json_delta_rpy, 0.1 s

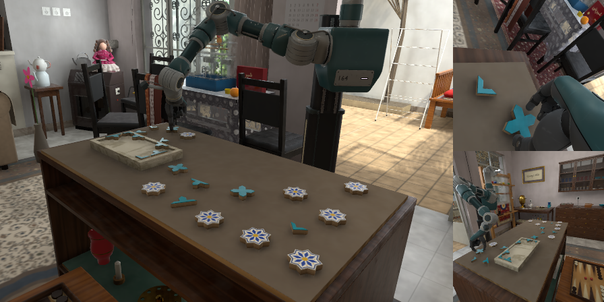R -35 -636 859, 1 0 -100, -100 3 -1, 26, tips 15 19 125, 15 75 125, 6 44 74, -10 40 66, -22 40 59. Base. Camera 1310 -495 1229, -94 5 -33, 5 100 3

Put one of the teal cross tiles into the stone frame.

{"arm": {"position": {"x": 0.0, "y": 0.0, "z": -2.0}, "grip": 0.20, "thumb": {"thumb_x": 0.0, "thumb_y": 1.3, "thumb_z": 0.0}, "index": {"index_x": 0.0, "index_y": -1.8, "index_z": 0.0}}}
